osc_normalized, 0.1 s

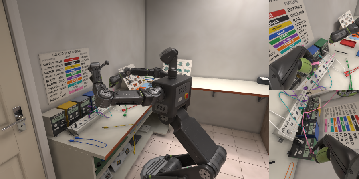R 649 62 173, 66 4 -75, 4 99 9, 1, tips 15 35 125, 16 58 125, 7 45 64, -10 42 57, -22 41 51. L 491 286 287, 3 -40 -92, -98 16 -10, 2, tips 15 -34 125, 16 -56 125, 7 -45 63, -10 -42 57, -22 -41 52. Base. Camera -581 1045 665, 65 -69 -32, -74 -68 -2

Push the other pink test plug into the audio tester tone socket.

[0.005, -0.006, -0.014, 0.018, -0.004, 0.061, 1.00, 0.000, 0.000, 0.000, 0.000, 0.000, 0.000, 0.000, 0.000, 0.000, 0.000, 0.000, 0.000, 0.000, 0.000, 0.000, 0.066, -0.041, -0.076, 0.063, -0.072, -0.093, 1.00, 0.003, -0.010, -0.006, 0.003, 0.009, -0.006, 0.000, 0.000, 0.000, 0.001, -0.006, -0.006, -0.002, -0.007, 0.000, 0.000, 0.000, 0.000]
